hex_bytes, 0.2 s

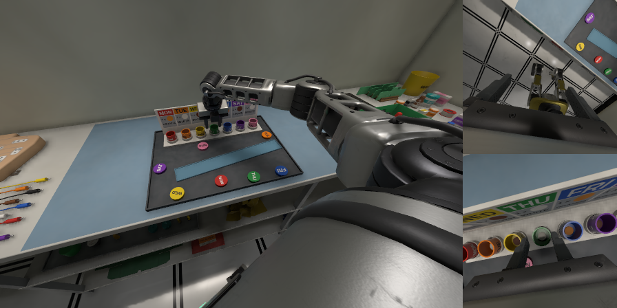R -79 392 558, -9 94 33, 96 0 26, 45. L -282 89 40, 0 100 0, 80 0 60, 110. Base. Head -37 46. Camera 462, 0 72 70, 100 0 0

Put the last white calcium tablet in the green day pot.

7087137CA8008008007FB800800800800800800000800800800800800
